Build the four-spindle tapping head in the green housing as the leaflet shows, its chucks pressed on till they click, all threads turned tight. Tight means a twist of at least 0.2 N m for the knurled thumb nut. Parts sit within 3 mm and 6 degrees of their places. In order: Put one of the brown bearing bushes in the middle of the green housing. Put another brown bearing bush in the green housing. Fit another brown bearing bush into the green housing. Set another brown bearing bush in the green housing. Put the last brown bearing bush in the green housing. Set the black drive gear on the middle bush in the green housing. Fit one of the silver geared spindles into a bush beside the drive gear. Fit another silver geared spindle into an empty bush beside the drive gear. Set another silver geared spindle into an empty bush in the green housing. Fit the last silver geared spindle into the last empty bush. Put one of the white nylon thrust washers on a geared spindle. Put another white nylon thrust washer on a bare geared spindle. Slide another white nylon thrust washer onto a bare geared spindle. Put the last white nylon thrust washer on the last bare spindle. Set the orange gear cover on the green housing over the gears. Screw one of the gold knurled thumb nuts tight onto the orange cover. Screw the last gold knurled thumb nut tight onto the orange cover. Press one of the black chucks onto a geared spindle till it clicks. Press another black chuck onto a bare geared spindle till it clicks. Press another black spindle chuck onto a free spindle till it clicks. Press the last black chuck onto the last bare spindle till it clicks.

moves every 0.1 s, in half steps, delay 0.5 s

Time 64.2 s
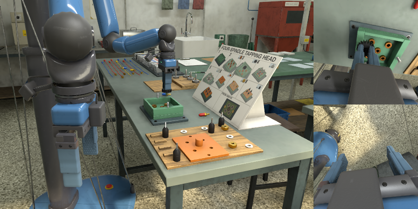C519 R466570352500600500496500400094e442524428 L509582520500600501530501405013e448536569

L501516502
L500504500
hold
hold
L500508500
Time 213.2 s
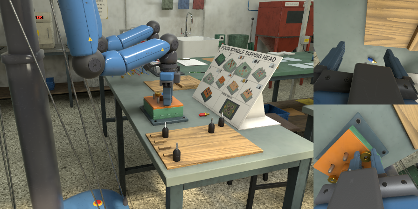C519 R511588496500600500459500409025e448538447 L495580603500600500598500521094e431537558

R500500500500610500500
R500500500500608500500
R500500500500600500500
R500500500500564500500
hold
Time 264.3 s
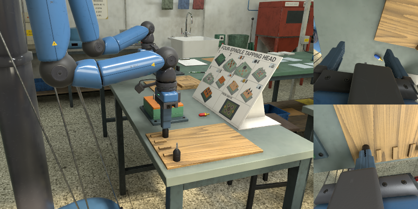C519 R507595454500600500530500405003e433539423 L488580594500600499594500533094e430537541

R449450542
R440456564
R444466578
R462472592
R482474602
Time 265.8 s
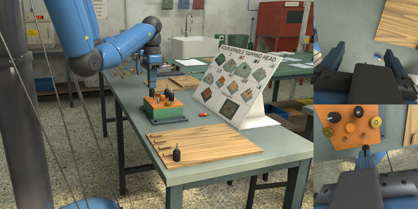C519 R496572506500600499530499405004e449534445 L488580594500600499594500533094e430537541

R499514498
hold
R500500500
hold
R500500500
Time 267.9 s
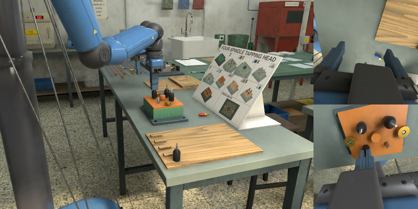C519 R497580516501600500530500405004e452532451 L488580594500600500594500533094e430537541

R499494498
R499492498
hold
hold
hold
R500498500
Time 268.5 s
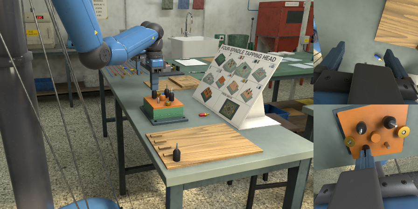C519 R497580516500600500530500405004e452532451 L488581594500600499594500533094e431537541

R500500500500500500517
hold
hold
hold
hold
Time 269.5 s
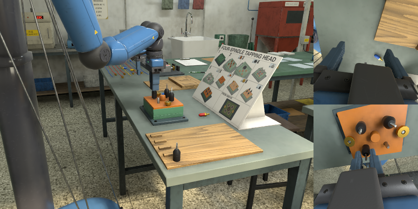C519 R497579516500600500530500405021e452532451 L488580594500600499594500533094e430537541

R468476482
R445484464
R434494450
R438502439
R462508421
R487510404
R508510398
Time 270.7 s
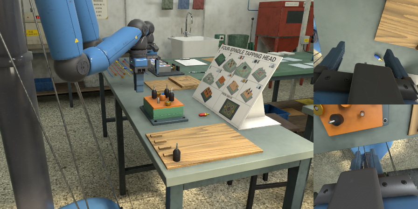C519 R482576492500600501531500405021e436538428 L488580594500600499594500533094e431537541

R545506405
R547506403
R547508403
R547508403
R547506403
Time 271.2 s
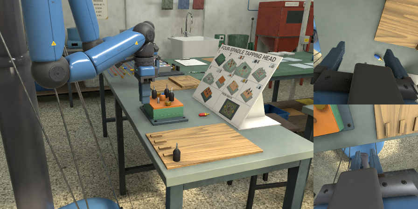C519 R491578465500600501530501405021e427538419 L488580594500600499594500533094e431537541

R548506402
R546510406
R544510413
R533510432
R523512455
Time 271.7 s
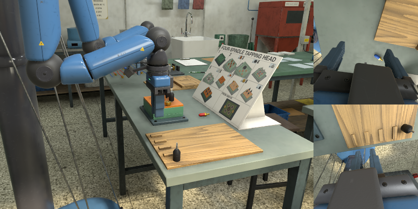C519 R502580442500600501530501405021e426538421 L488580594500600499594500533094e430537541

R513520477
R505522494
R502514499
R500504500
hold
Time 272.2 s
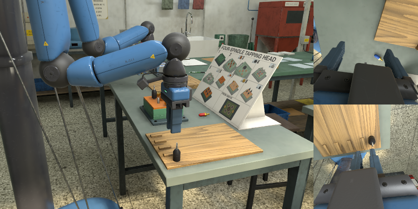C519 R513583417500600501530501405021e435539423 L488580594500600499594500533094e430537541

hold
R500518500
R500536500
R500540500
R500532500
R500518500
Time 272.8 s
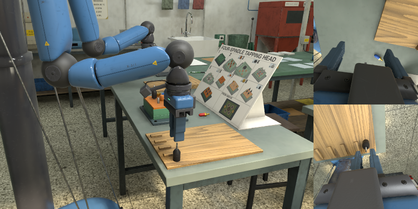C519 R514586415500600500530500405021e435539423 L488580594500600499594500533094e430537541

R500506500
hold
R500498500500500500480
hold
hold
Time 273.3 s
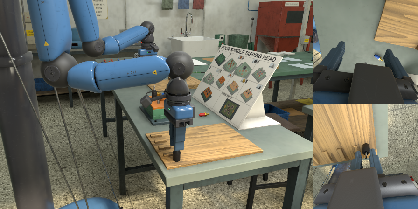C519 R514595415500600500530500405021e434539423 L488580594500600499594500533094e430537541

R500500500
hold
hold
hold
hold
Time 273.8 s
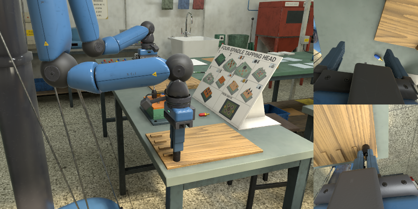C519 R514595415500600500530500405004e435539423 L488580594500600499594500533094e430537541

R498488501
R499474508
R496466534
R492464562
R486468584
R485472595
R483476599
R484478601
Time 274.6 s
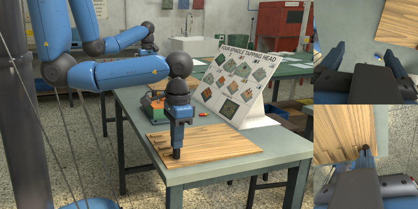C519 R514591417500600500530500405004e434539423 L488580594500600499594500533094e430537541

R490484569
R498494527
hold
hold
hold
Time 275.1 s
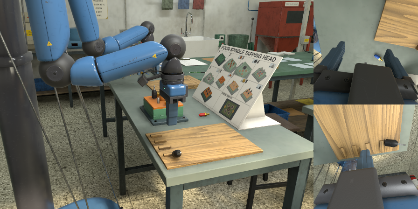C519 R510583441500600499531499405000e434539423 L488580594500600499594500533094e430537541

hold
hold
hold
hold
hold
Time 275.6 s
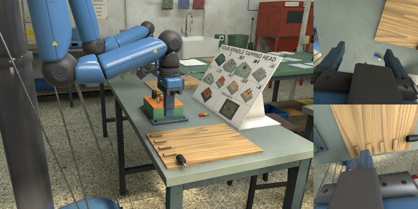C519 R510582447500600500530500405000e435539423 L488580594500600499594500533094e430537541

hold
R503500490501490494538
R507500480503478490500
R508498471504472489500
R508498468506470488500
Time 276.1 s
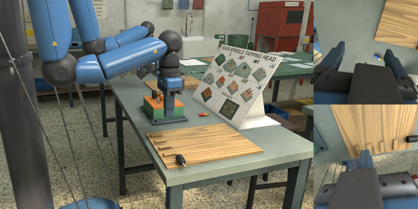C519 R510582447500600500530500405000e435539424 L488580594500600499594500533094e430537541

R510500470507470487500
R510500470507468487500
R510498470509468488500
R508498468509468488500
R507500470509470488500
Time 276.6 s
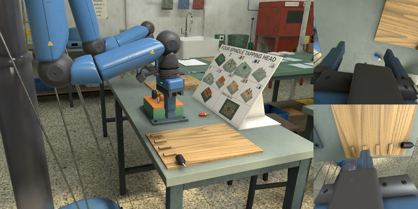C519 R511582443506600503546500411005e430539422 L488580594500600499594500533094e430537541

R508500471510470490500
R508498471511468491500
R508498471511468491500
R508498471511468491500
R507498470512468493500
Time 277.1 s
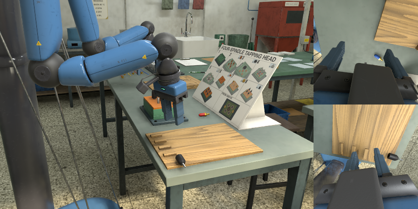C519 R514582434515598515570500429038e426538423 L488580594500600499594500533094e430537541

R505500471514468495500
R505498471514468495500
R504498472514468495500
R505498471512470496500
R504498469513470497500
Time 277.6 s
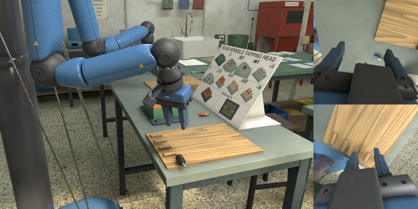C519 R516581426517594530588500453038e429539424 L488580594500600499594500533094e430537541

R502498470514468499500
R502498470513468497500
R504500469512468493500
R504506469510468487500
R504516469509470485500
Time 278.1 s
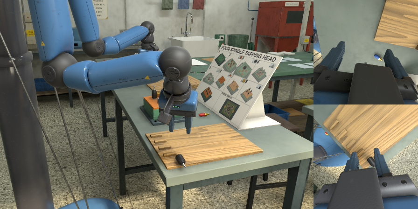C519 R517581418509588546598500481038e439538420 L488580594500600499594500533094e430537541

R504534472508472494500
R500550477508476507500
R499546486507486515500
R498534494505494516500
R497518500
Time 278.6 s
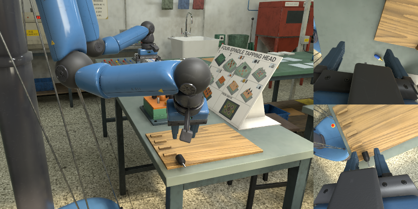C519 R518582410499582558599493511038e449537413 L488580594500600499594500533094e430537541

R498504501500500503500
R498498501
hold
hold
hold
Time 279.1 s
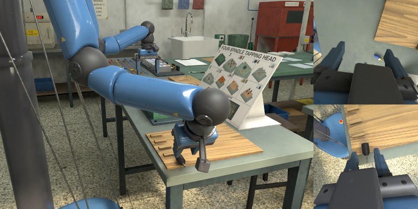C519 R518593405484576563597500525038e459533408 L488580594500600499594500533094e430537541

hold
R501500502
hold
R500500500
hold
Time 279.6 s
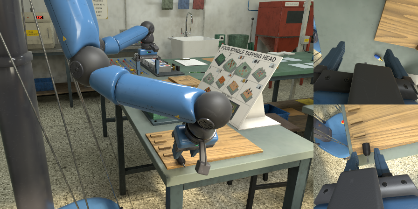C519 R518593406484576562597500525038e459533408 L488580594500600499594500533094e430537541

hold
R498506504
R497514510500502500500
R497518512
R497518512
R495520514
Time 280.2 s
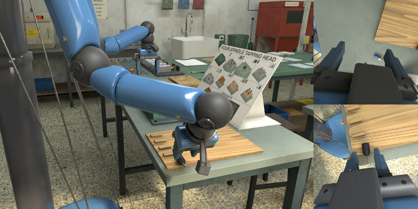C519 R518593406484576562597500525038e459533408 L488580594500600499594500533094e430537541

R495520514500502500500
R496518511
R496514508
R498508504
R500502503
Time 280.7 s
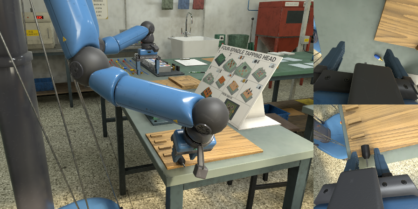C519 R517598409484576563597500524038e458534409 L488580594500600499594500533094e430537541

hold
R500498500500500500462
hold
hold
hold
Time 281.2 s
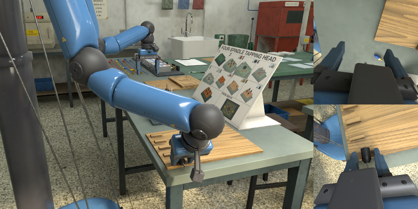C519 R517601411485576563597500523038e457534410 L488580594500600499594500533094e430537541

hold
hold
hold
hold
hold
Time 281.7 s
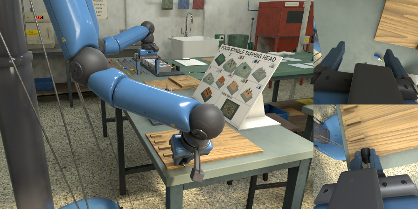C519 R517601411485576563597500523021e457534410 L488580594500600499594500533094e430537541

hold
hold
R498498501
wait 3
R500482500497500500500
R500466500496500498500
R501458502488500497500
R502458506479498496500
R503468508472498494500
R503480508468498492500
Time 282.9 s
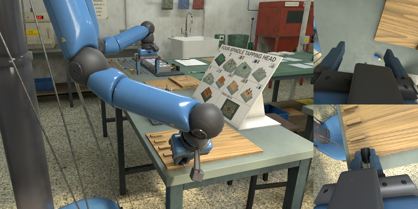C519 R517599411485577562597500523021e456535410 L488580594500600499594500533094e430537541

R505490506465498491500
R505494506465498491500
R505498506465498491500
R505500506465498491500
R505502506464498490500
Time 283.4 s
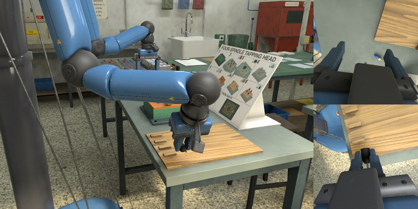C519 R517590412489589544597500524021e450537416 L488580594500600499594500533094e430537541

R505502506466498488500
R506500508467498490500
R505498506465498491500
R505498506464498490500
R505498506466498488500
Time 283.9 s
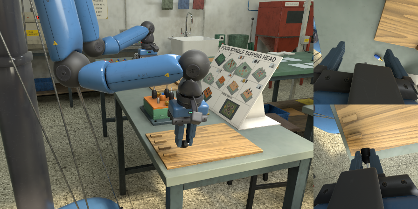C519 R519590414496599512596500526021e442538421 L488580594500600499594500533094e430537541

R505498506466498488500
R505496506467498490500
R506496508465498491500
R506496508464498490500
R506498508466498488500
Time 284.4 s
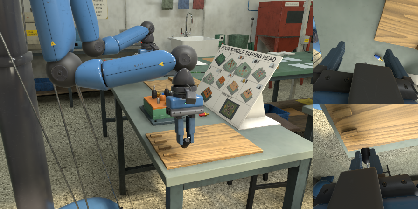C519 R520590416506598479596500528021e437539423 L488580594500600499594500533094e430537541

R503500508466498488500
R505502509466498488500
R506506508467498490500
R505522506474498492500
R502540506482498493500
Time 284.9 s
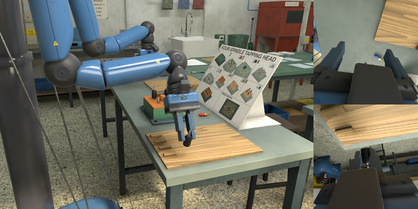C519 R522589418516584448595500530021e436539424 L488580594500600499594500533094e430537541

R501542504489498496500
R501534502
R500524500
R499516498
hold
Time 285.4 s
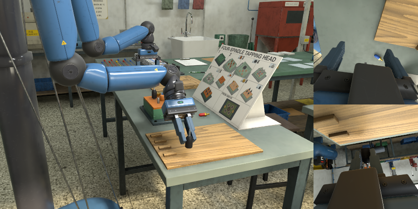C519 R523594420524565428595500531021e440538426 L488580594500600499594500533094e430537541

hold
hold
R500500500500500500517
hold
hold
